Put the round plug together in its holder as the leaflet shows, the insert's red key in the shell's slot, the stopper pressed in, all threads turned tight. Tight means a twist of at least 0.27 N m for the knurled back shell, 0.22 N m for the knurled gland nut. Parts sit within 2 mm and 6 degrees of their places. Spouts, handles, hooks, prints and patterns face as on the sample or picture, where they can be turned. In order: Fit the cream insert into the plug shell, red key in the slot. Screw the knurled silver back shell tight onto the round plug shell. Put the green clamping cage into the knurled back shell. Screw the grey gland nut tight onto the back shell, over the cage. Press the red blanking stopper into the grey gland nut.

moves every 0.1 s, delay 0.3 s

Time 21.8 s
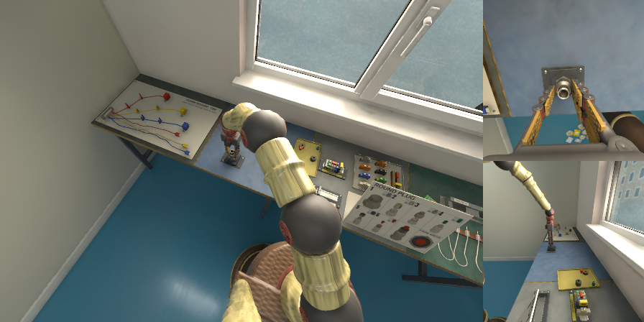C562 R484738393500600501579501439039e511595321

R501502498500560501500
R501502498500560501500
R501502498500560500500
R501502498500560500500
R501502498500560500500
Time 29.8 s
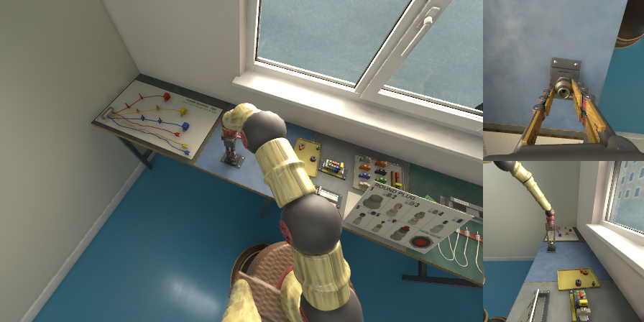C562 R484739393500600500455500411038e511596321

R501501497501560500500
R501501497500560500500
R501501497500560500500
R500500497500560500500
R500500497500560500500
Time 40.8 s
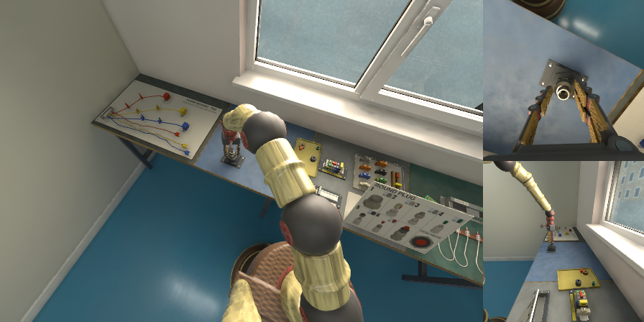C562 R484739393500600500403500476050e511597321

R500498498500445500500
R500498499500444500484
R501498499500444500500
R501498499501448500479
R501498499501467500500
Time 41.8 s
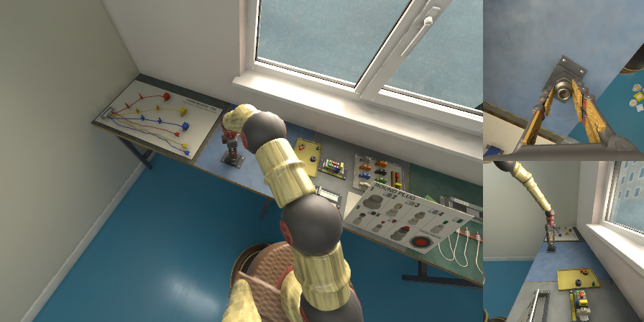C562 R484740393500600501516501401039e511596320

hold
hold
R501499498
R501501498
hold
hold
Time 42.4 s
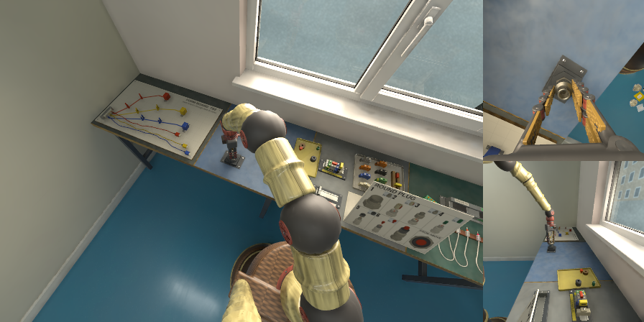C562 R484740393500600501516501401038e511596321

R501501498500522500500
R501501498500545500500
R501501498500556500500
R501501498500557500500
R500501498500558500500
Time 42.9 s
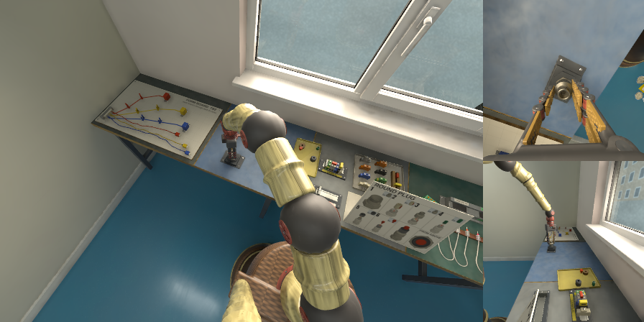C562 R484740393500600501486501401038e511596321

R500501498500558500500
R501501498500557500500
R501501499500557500500
R501500499500557500500
R501500499501558500500
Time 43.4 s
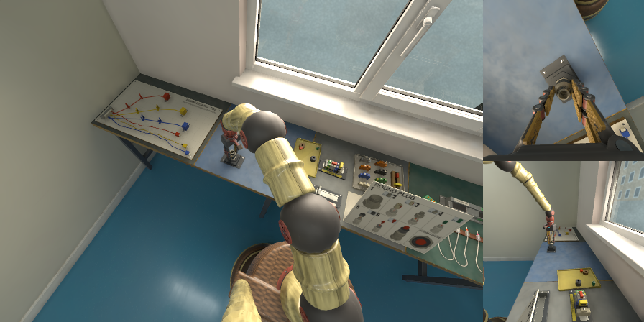C562 R484740393500600500408500460038e511597322

R501500499501558500500
R501500499500557500500
R501500499500557500500
R501500499501556500500
R501500499501547500500
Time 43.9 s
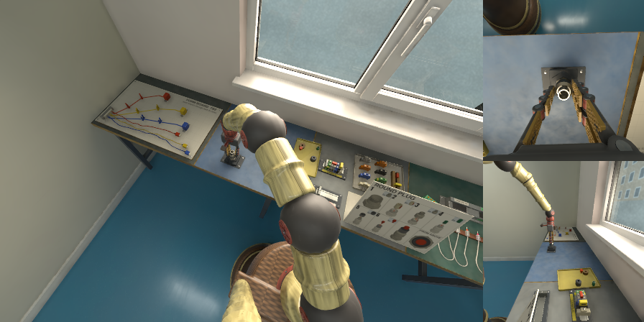C562 R484740393500600500418500557038e511597322

R501500499500537500500
R501500499500531500500
R502500499500531499500
R502500499501531499500
R502500498501532500500
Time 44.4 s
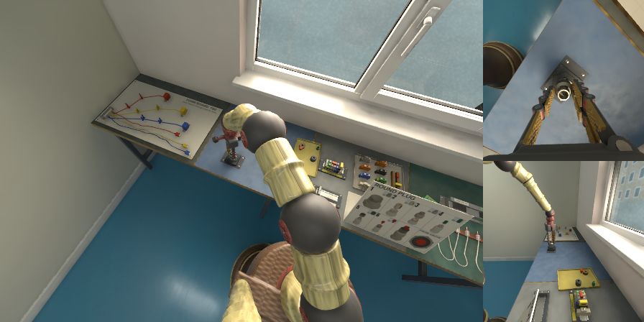C562 R484740393499600500480500598039e511597322

R503499498500533500500
R502499498500531500500
R501499499500519499500
hold
R502499499500503500500
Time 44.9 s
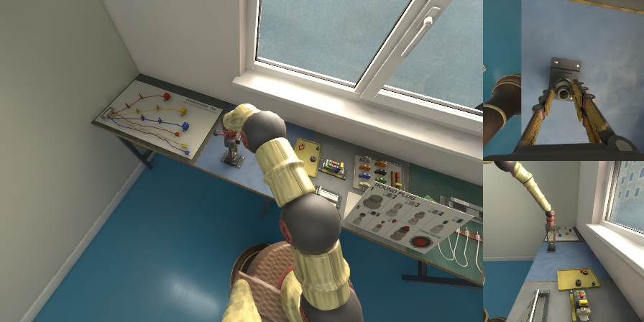C562 R484740393499600500532500595039e511597321

hold
hold
R502499498500501500510
R501499498500501500514
hold
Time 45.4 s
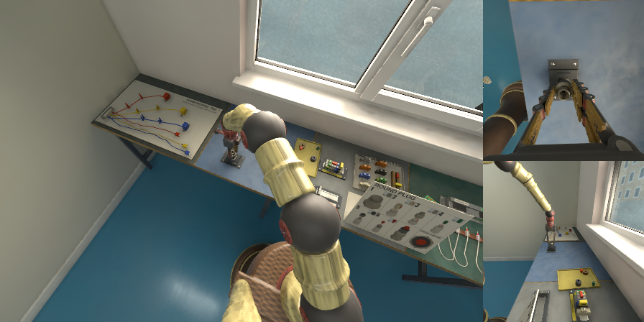C562 R484740393499600500538500592038e511597321

hold
R501498499
hold
hold
hold
hold
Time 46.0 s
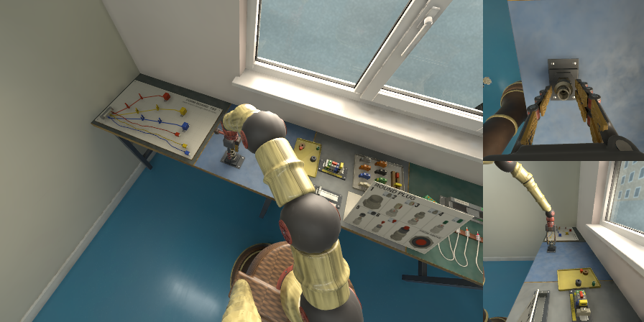C562 R484740393500600500539500592053e511597321

R500498499501500500472
hold
hold
hold
hold
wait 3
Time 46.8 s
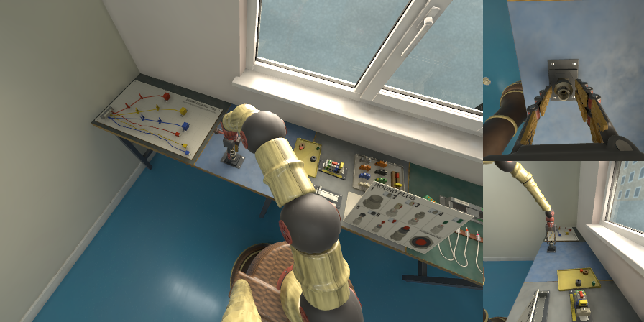C562 R484740393500600501539499592053e511597321

hold
hold
hold
hold
R501498499500503500500
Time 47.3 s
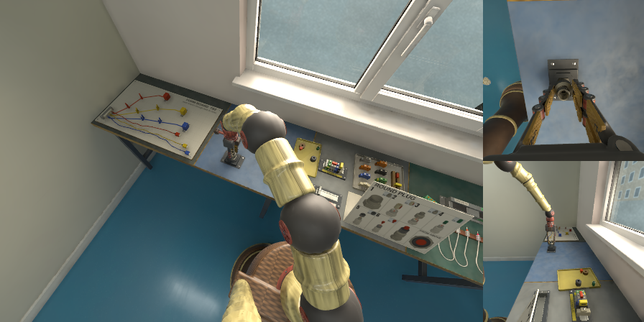C562 R484740393500600501539499592039e511597321

R501498499500509500500
R501498499500513500500
R501498498500514500500
R502498498500515500500
R502498498500517500500
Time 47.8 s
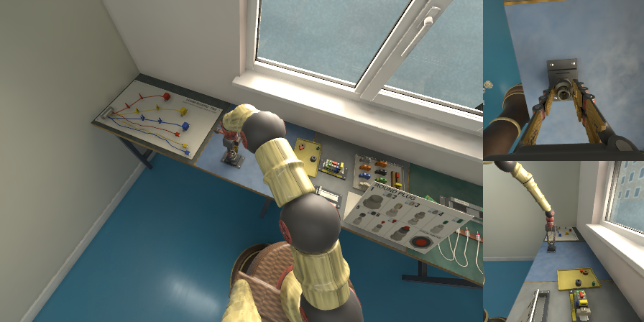C562 R484740393500600500547500588039e511597321

R501498498500514500500
hold
hold
hold
R501498499500502500510
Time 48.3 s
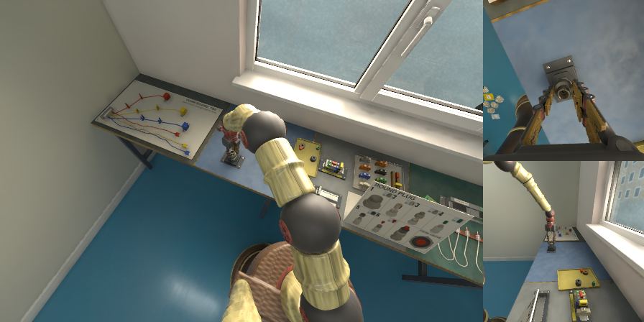C562 R484740393500600500563500577039e511597321

hold
hold
hold
hold
hold
R500497498501500500504
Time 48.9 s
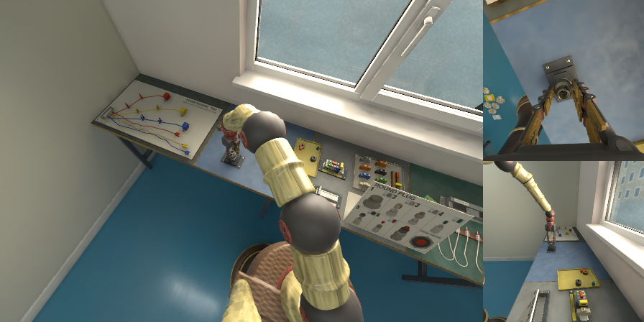C562 R484740393500600500564500577047e511597321

hold
R500498498500500500500
hold
hold
hold
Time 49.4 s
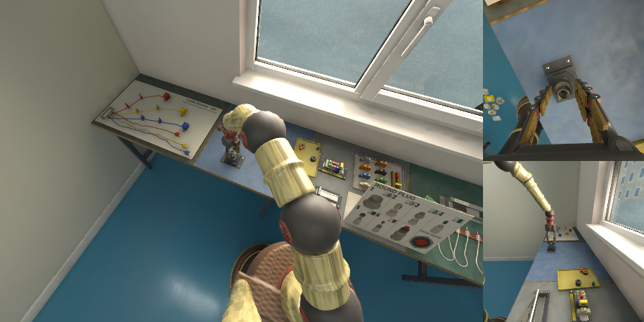C562 R484740393500600501565500576053e511597321

hold
R501491499
R501483499500500500480
R502472499500499500500
R505468499500497500500
R517471501500494500500
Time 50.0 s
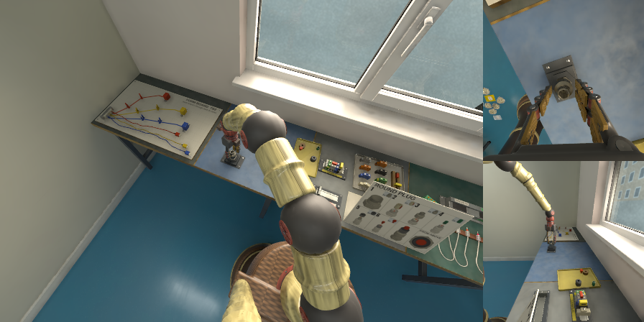C562 R484738393500600500565500576053e511595320

R531481502500490500500
R547492504500486500500
R557499507500484500500
R562503508499483500500
R562504507500483500500
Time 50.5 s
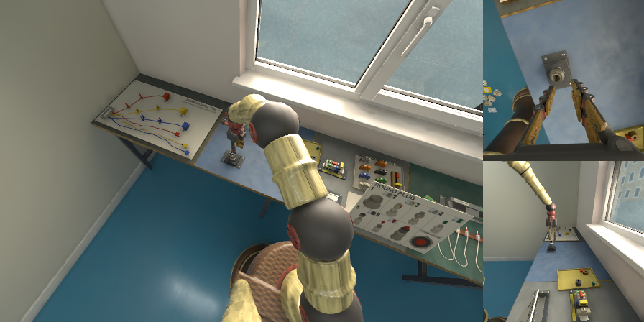C562 R496727394500600501553499585032e519586319

R561504506500482500500
R561502506500482499500
R562503506500482499500
R563503507501482499500
R563503507501482499500
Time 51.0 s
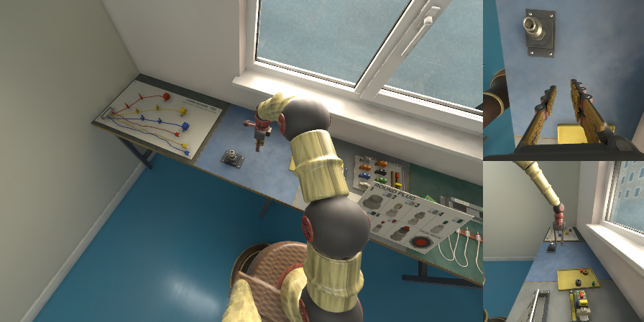C562 R527729398499600500524500597033e536586322

R562503507500483499500
R562504506500483500500
R562503507500482500500
R562502507500482499500
R562503507501482499500
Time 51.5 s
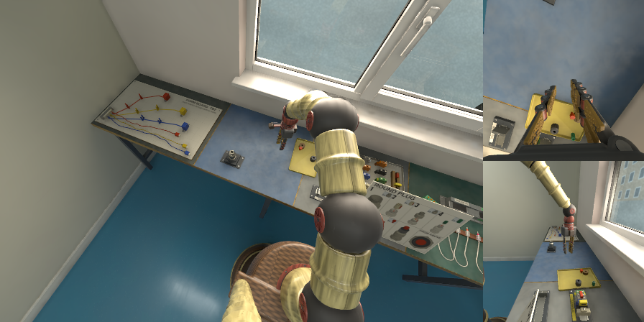C562 R560732402499600500493500600033e554591324

R562503507501482499500
R562503507500483499500
R560504507500483499500
R557507506501483500500
R547512505501484500500
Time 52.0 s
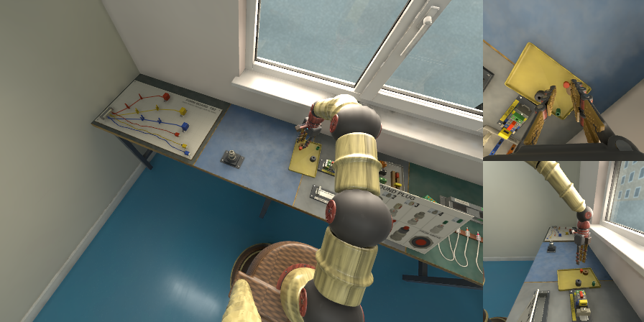C562 R592735406500600500461500592033e571599326

R536517503501486499500
R521518501500489499500
R509514500500493499500
R502508499
R500503499
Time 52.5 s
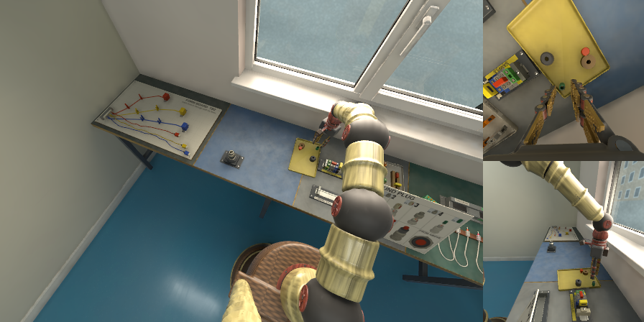C562 R613742409499600500439500579033e582613326

hold
hold
hold
R500505499501500500500
R500511499501500500481
R500513498
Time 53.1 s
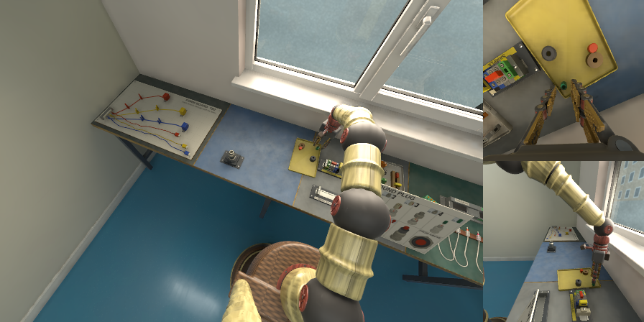C562 R614745409500600500437500577033e583616327

R501508499
R500504498
hold
hold
R500497499501500500492
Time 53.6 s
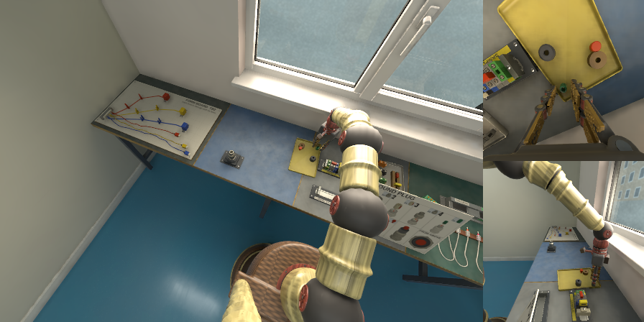C562 R614751409500600500437500577029e583620327

hold
hold
R501498498500500500494
hold
R500498498
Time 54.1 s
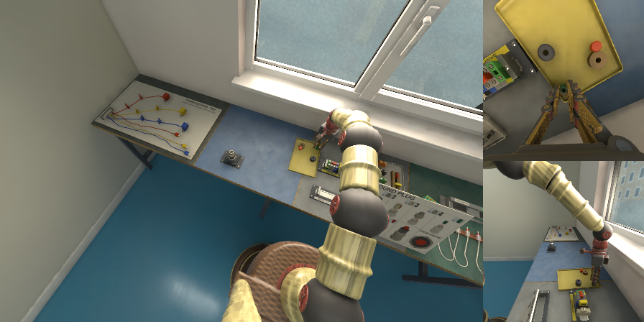C562 R614751409500600501437499577015e583619327

hold
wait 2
R500491498
R500481498
R499467498500498500500
R495458497500496500500
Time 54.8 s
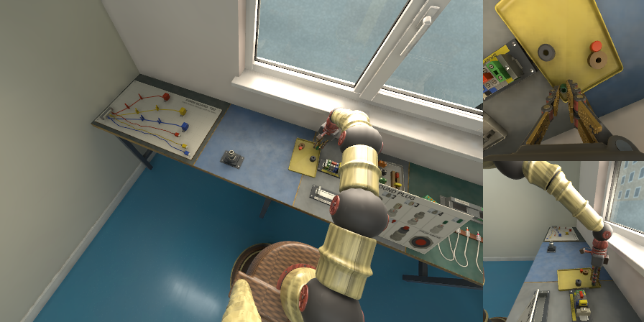C562 R614750409500600501437499577015e583619327

R489456497499493500500
R482461496499490500500
R473470495499486500500
R466478494500484501500
R457487492499483501500
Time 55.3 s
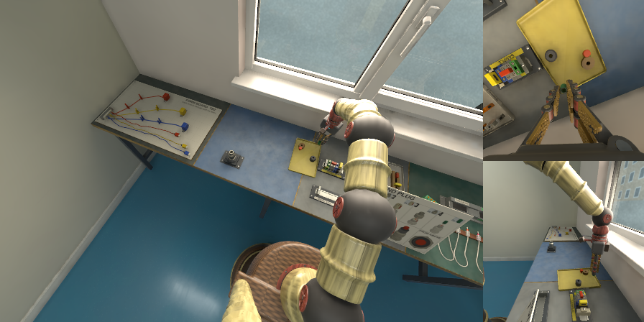C562 R610732408501600501429500571015e580602325

R449493491499482500500
R442496491500482500500
R438496490500482501500
R437496490500483501500
R437496490499483501500
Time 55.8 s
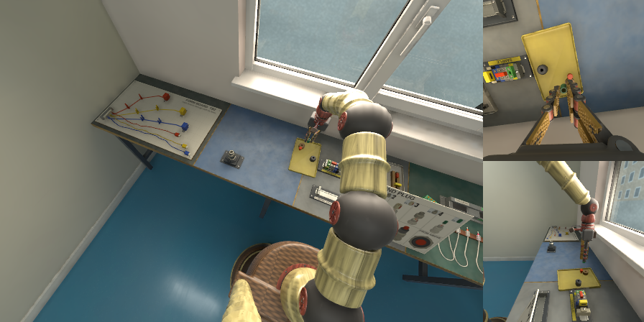C562 R586726405501600501411500546015e567591323

R437497490500482501500
R436497489500482501500
R436497489500483501500
R436495490500483500500
R437496490500482501500
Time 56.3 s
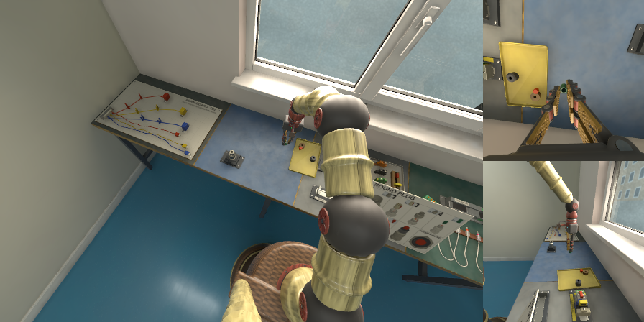C562 R553725401500600501401500515015e549584321

R437496490500482501500
R437497490499483501500
R436497490499483500500
R436497490500482501500
R438497490500482501500
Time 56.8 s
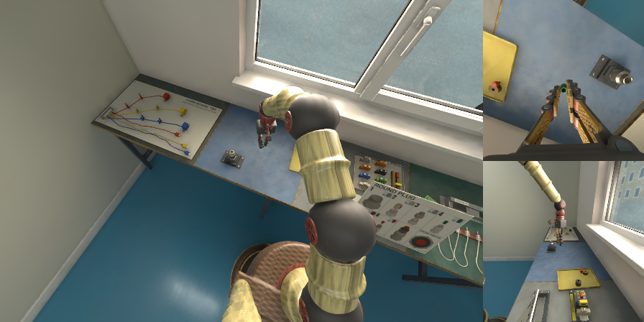C562 R520724397500600501401500484015e532582319

R442498491500484501500
R449501492500487501500
R466505494500490501500
R482508496501494501500
R495506498501497501500
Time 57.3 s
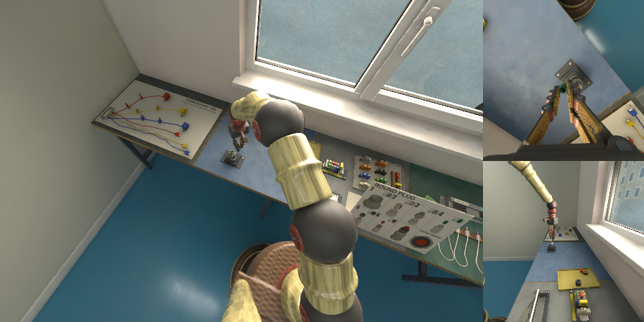C562 R489724393500600500410500456015e515585317

R500503498
Re497506508
hold
hold
R500498499
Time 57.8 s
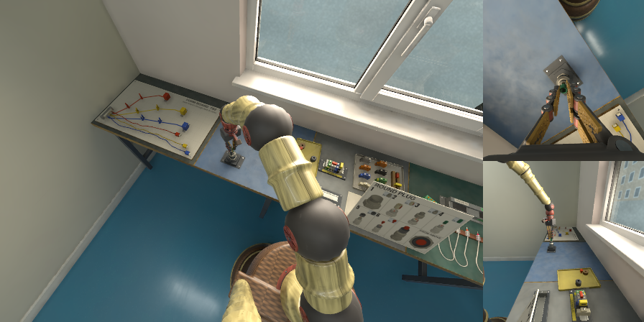C562 R484727393500600501413500450015e512587318

hold
hold
R501500499
R502503499
R502506499
R501507499
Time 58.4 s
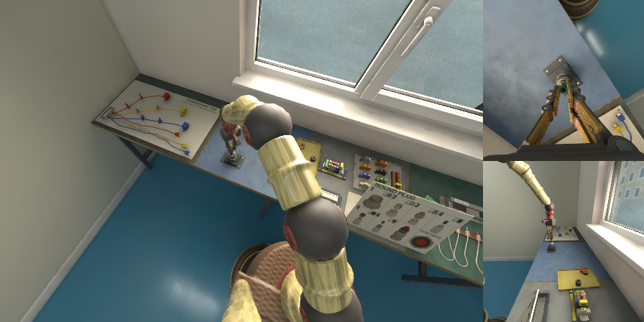C562 R484727393500600501413500450015e512587318

R500508498
R501508498
R501504498
hold
hold
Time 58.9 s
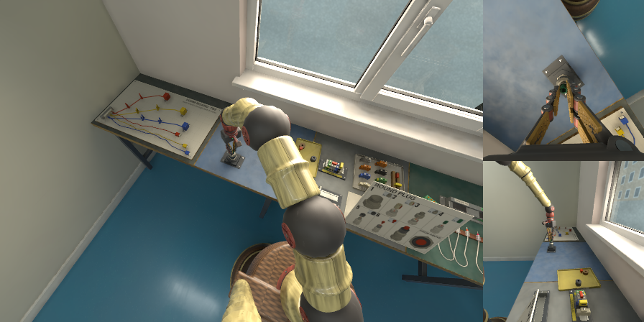C562 R484732393500600500413500450015e512591319

R501499498500500500510
hold
hold
hold
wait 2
R500498499500500500504
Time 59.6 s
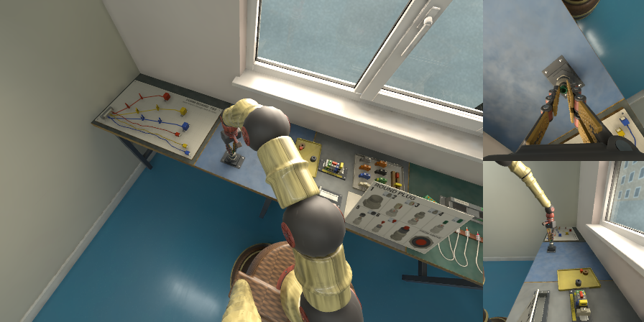C562 R484732393500600501413500450021e512591319

hold
hold
hold
hold
hold
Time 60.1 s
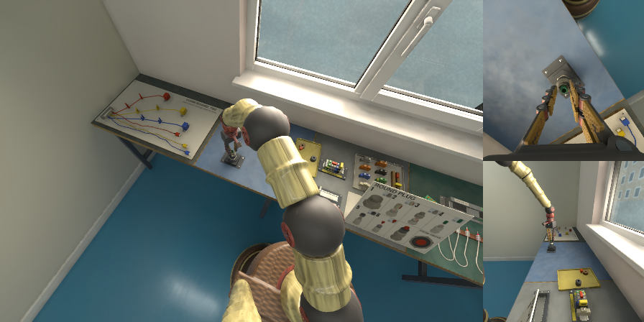C562 R484732393500600500413500450029e512591319

R501491498500500500520
R503483498500499500500
R512478499500495500500
R524481498500491500500
R541489498500487500500
R554497498500483500500
R562503498500481500500
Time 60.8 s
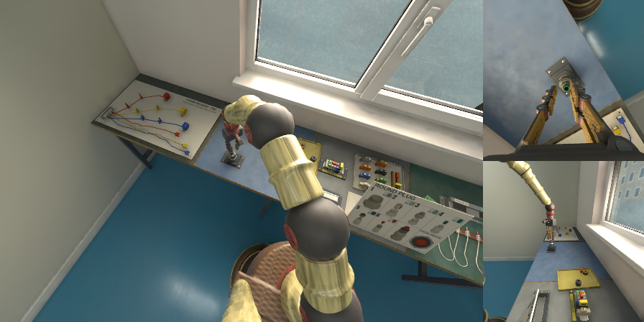C562 R489726393500600501417500445031e515585318

R564505499500480500500
R565505498500480500500
R565505498500479499500
R565505498500479499500
R565505498500480499500
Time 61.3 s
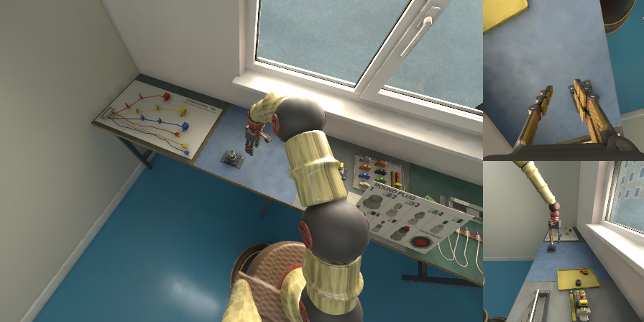C562 R519727392499600500439500420049e532582319

R566505498500480499500
R566505499501480499500
R565505499501480499500
R565505498500480499500
R565506498500479499500
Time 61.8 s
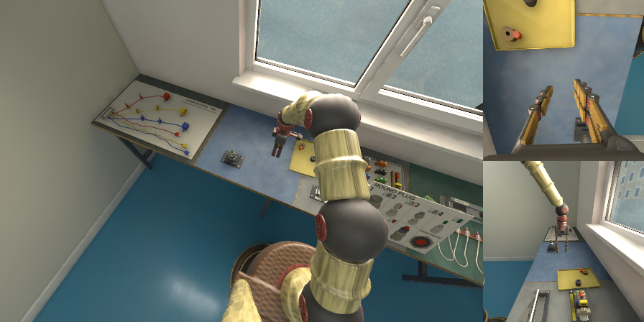C562 R553731392499600500472500404049e550583320

R565506498500479499500
R563506499501480499500
R559508498501480499500
R550513499500481499500
R538518498500483499500
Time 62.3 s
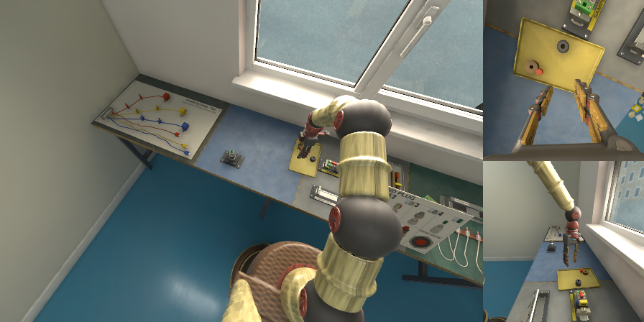C562 R587735391500600500509500400049e569589320

R522519499500488499500
R510516499501492499500
R502509500
R500503499
R500499499500500500500
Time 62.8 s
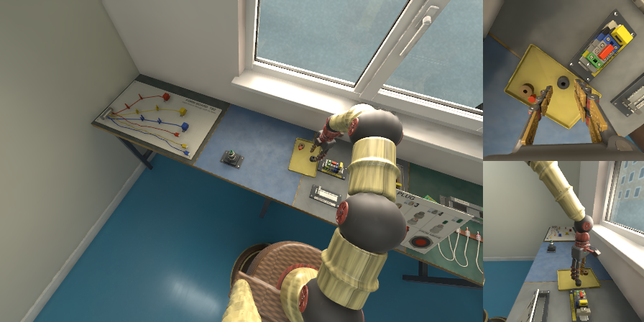C562 R603744391500600500535500406049e578598321

hold
hold
hold
R500502499
R500506499
